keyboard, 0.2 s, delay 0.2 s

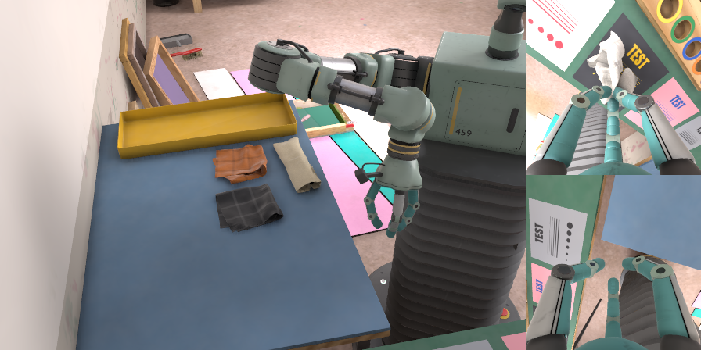R 217 765 781, -13 94 -32, 8 33 94, 30, tips 0 -23 146, 20 12 146, -20 12 147. L 900 757 596, 4 100 -7, -11 -6 -99, 2, tips 0 6 148, 9 -6 149, -9 -6 149. Base. Camera 961, -3 62 78, 100 5 0

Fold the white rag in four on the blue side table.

L> a2 r26 w1 k2 l1 z16
